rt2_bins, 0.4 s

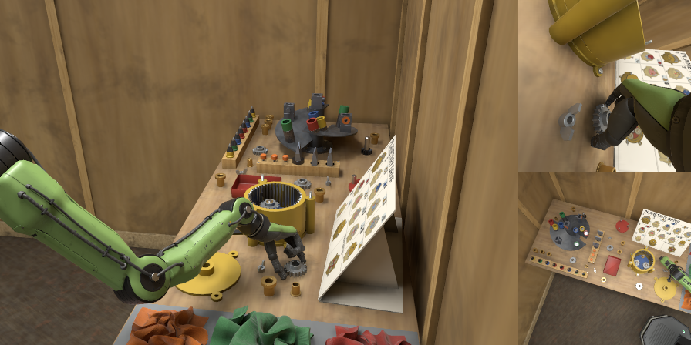R 555 -513 14, -10 -52 -85, 98 -19 0, 47, tips 15 5 124, 15 89 126, 6 44 74, -10 40 66. Base. Camera -392 -939 782, 79 43 -44, 47 -88 -2

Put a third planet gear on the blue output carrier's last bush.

0 125 134 141 128 128 125 132 128 128 128 128 128 128 128 128 128 128 128 128 128 128 128
